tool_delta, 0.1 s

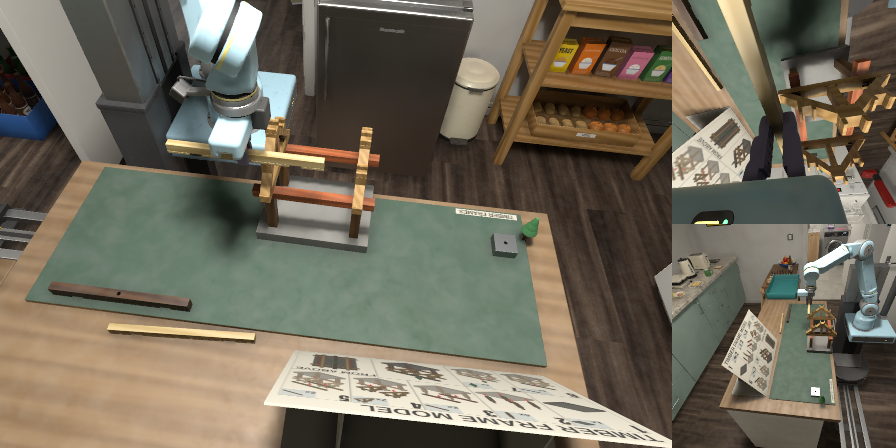R -122 481 496, 0 100 0, 12 0 99, 11. Camera 727, 3 80 60, 100 -4 0

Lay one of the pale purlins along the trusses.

R462531477499500500489
